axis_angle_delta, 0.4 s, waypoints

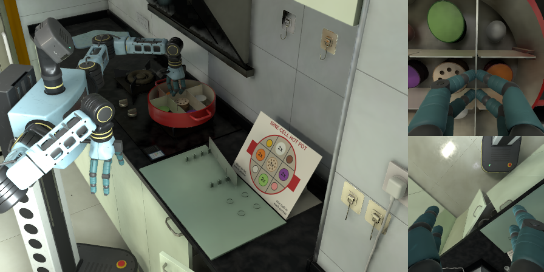R 329 -290 339, 0 0 -100, 0 100 0, 112, tips 19 -66 131, 19 66 131, -19 66 131, -19 -66 131. L 332 541 137, 0 1 -100, -67 75 1, 0, tips 19 6 130, 19 -6 130, -19 -6 130, -19 5 130. Base. Camera 784 -1273 1213, -14 80 -58, 98 18 0

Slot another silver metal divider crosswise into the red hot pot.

right position: 0.0 0.0 0.0; thumb: 0.0 0.0 0.0; index: 0.0 0.0 0.0; middle: 0.0 0.0 0.0; ring: 0.0 0.0 0.0
left position: -0.1 0.0 -0.2; rotation: 0.04 -0.99 -0.11 0.1; thumb: -0.1 -2.2 -1.3; index: 0.0 3.4 -2.5; middle: 0.0 3.3 -2.5; ring: 0.0 -3.4 -2.6
base: 0.0 0.0 0.0
